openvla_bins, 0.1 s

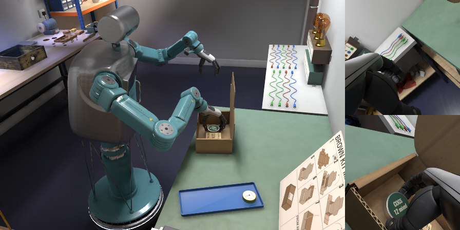R 199 61 1395, 8 85 53, 99 -12 3, 54, tips 15 12 124, 22 82 125, 4 82 125. L 208 -241 1652, 8 85 52, -95 -9 30, 66, tips 15 -6 124, 21 -87 125, 4 -87 125. Base. Camera 1582, -8 -85 -52

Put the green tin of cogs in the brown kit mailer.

128 125 126 128 128 128 157 128 128 128 128 128 128 128 128 128 128 128 128 128 128 128 175 128 128 128 128 128 128 128 128 128 128 128 128
